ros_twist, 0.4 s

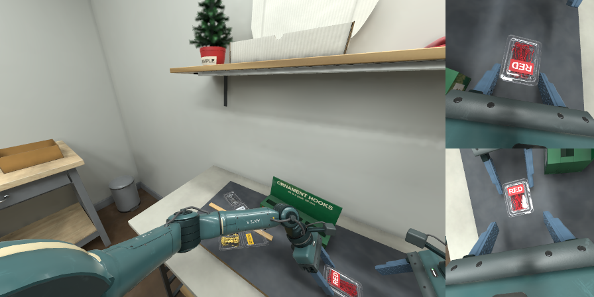R 449 -230 101, 9 49 -87, 98 -18 0, 82. L 467 -132 30, -13 -70 -71, -98 18 0, 68. Base. Camera 112 40 548, 82 40 -41, 44 -90 0

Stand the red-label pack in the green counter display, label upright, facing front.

right_twist: {linear: {x: 0.000, y: 0.000, z: 0.000}, angular: {x: 0.00, y: 0.00, z: 0.00}}
right_gripper: {position: 0.082}
left_twist: {linear: {x: 0.021, y: 0.023, z: 0.118}, angular: {x: 0.09, y: -0.18, z: -0.15}}
left_gripper: {position: 0.065}
cmd_vel: {linear: {x: 0.000, y: 0.000}, angular: {z: 0.000}}
